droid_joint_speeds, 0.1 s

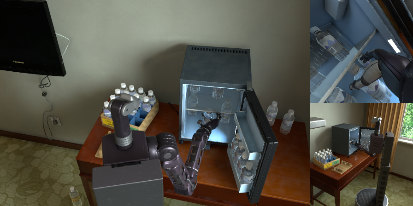R joints -4 14 33 105 -12 -25 112, 467 -483 207, 100 -4 -8, -4 -100 0, 71, tips 12 -3 105, 20 81 105, 5 81 105, -8 34 56, -18 33 50. Torso joints 700. Base. Camera -759 -31 1425, 75 -9 -66, -15 -99 -3

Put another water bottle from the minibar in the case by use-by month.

[0.03, -0.03, 0.02, 0.04, -0.06, -0.07, -0.04, 0.12, 0.000, 0.000, 0.000, 0.000, 0.000, 0.000, 0.000, 0.000, 0.000, 0.000, 0.000, 0.000, 0.000, 0.000, 0.000, 0.000, 0.000, 0.000, 0.00]
